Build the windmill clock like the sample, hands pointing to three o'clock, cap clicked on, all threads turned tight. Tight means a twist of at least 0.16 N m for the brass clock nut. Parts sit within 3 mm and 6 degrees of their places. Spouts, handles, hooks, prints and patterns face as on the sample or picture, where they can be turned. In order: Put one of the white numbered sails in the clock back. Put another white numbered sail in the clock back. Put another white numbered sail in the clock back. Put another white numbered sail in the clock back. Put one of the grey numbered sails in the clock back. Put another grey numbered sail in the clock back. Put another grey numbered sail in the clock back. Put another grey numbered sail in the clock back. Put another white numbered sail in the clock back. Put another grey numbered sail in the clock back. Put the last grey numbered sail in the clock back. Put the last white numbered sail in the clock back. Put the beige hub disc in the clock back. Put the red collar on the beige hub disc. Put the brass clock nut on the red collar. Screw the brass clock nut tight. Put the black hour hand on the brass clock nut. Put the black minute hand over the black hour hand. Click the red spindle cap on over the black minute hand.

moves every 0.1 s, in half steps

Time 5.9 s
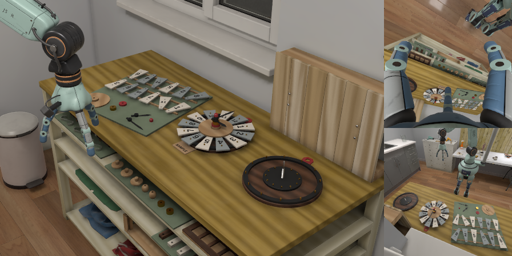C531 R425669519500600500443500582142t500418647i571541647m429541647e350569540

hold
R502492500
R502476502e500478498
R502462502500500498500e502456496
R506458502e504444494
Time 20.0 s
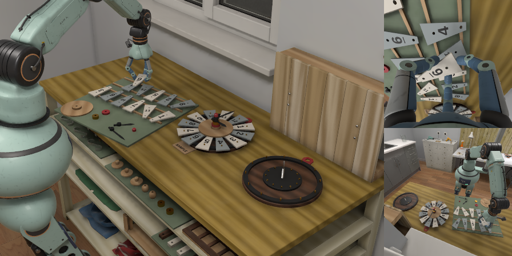C531 R449724724500600501598500519039t500473646i523513645m476514646e415611662

R565484413500478500500
R565484413498478500500
R565486415498478500500
R565486413500478500500
R565486413500478500500i489495496m511491495
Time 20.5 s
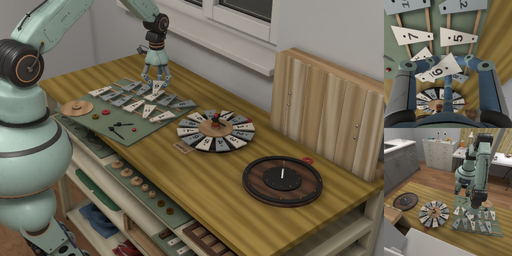C531 R467720700499600501592500539039t500473646i523513645m476514646e425601648

R565484413500478500500
R565486413500478500500
R565486413498478500500
R565486413498476500500
R565484413500476500500
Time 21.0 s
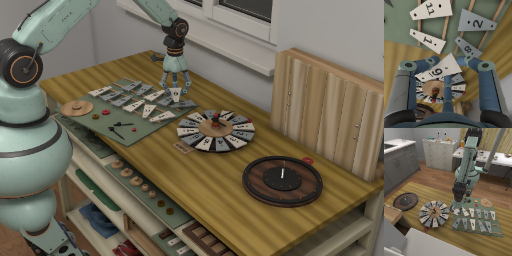C531 R485716676499600501581500558039t500473646i523514645m476514646e434597635

R565486413500478500500
R563486414500478500500
R565486413500478500500
R565486413500478500500i490494496
R565486413498478500500
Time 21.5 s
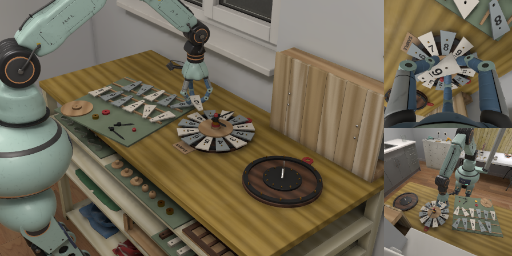C531 R501713654498600502569500573039t500473646i523514645m476514646e442596622

R565486413498478500500
R565486413500478498500
R565486413500478498500
R563486412500478500500
R563486414500478500500
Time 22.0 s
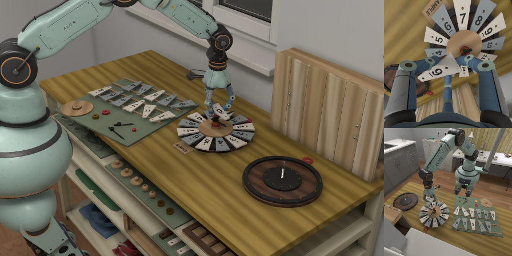C531 R520708627497600502550500587039t500473646i523514645m476514646e450601609

R565486413500478500500
R565486413500478500500
R565486413500478498500i491494497
R565488413500478498500
R563498414500478500500
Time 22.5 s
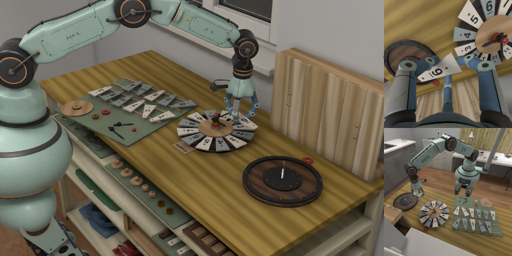C531 R538704604497600502531499595039t500473646i523513646m476514646e458612596

R561516418500480500500
R544554442500486498500
R523588469500492498500
R510600488500496498500
R504596498
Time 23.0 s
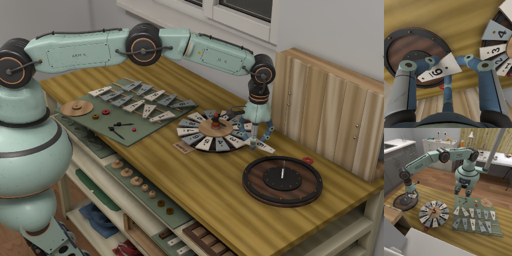C531 R547721590496600503519498598039t500473646i523513646m476514646e465637589

R502574500
R500548502
R500522502
hold
hold
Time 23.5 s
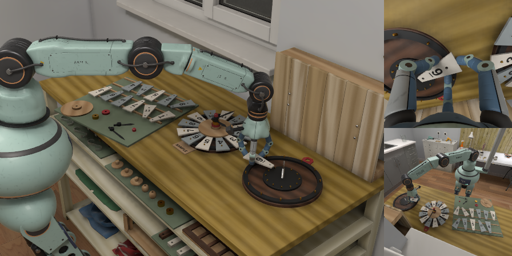C531 R547732590497600502519498598039t500473646i523513646m476514646e466646589

hold
R498502504498502502500
R498506508498502504500
R498512506
R500516502
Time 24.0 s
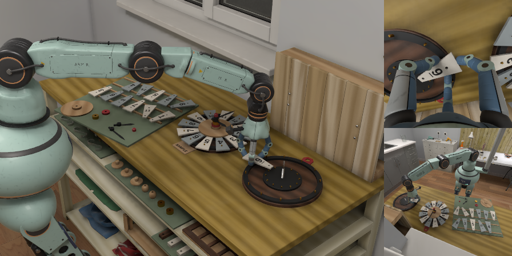C531 R547734591495600501520500598039t500473646i523513646m476514646e466649590

R500514500
R500512500
R500508500
R500506500
hold
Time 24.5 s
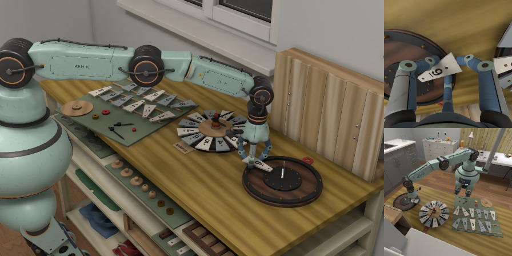C531 R547736591495600501520499598039t500473646i523513646m476514646e466652590

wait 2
Rt500505499i495497499m506495498
Rt500500501i499500500m501500500
Rt500498500i502501500m498501500
Rt500497500i503502500m497502500
Rt500498499
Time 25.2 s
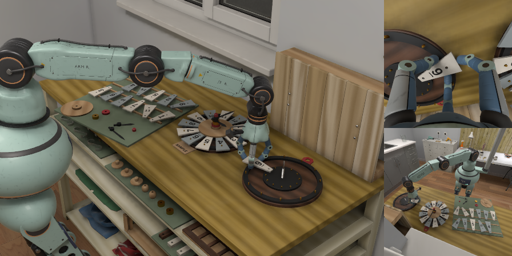C531 R547737591495600502520499598043t500470647i525514646m474515646e466652590

hold
hold
hold
R500492500
R500476500
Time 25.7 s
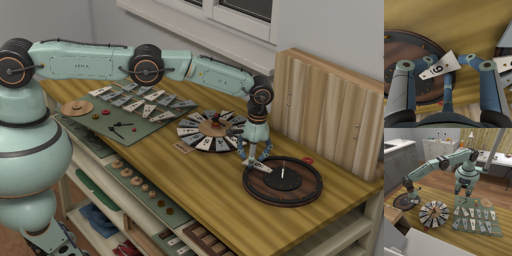C531 R547735591495600502520499598047t500469646i527515646m472516646e466652590

R498450502t500499500i501501500
R492424506500498500500i502501500
R477416521500488500500t500498500m499501500
R450432544500478500500
R430456561500470500500
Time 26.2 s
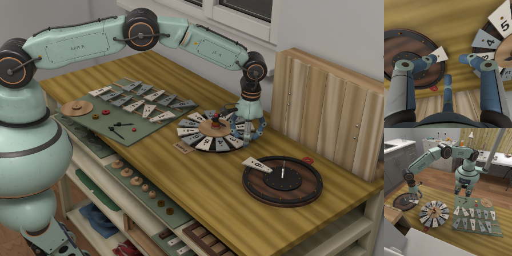C531 R542719596496600501512499599049t500467646i528516646m472516646e463626593

R417478571502466500500
R415492573502464500500
R415496573500464500500
R413498573500464500500
R413498575500464500500
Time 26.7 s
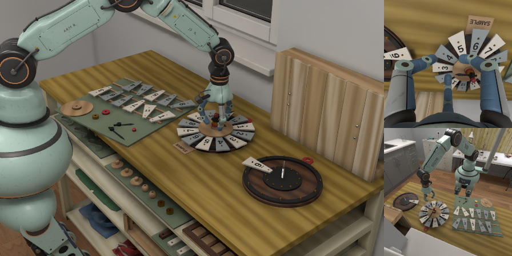C531 R519715616497600501478499598050t500467646i528516646m471517646e451602604

R415496575502464500500
R417496573502464500500
R417496571500464500500
R415496573500464500500
R415496575500464500500
